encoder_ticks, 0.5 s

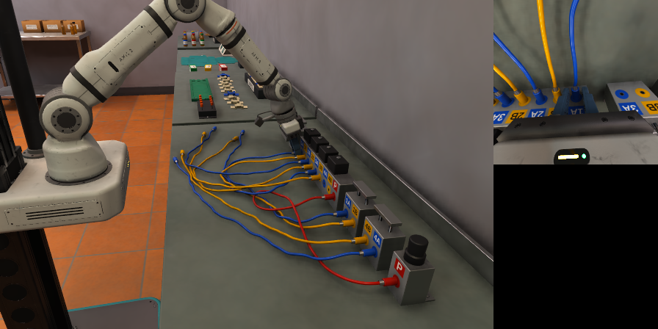R joints -10 45 92 -12 24 24, 714 98 893, 34 -3 -94, 6 100 -1, 24. Torso joints 527. Base. Camera 303 -938 1377, 20 88 -44, 98 -22 1
1932,2563,3099,1906,2319,2326,24,527,0,0,2048

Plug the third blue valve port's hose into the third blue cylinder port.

1909,2489,3159,1941,2327,2258,24,527,0,0,2048
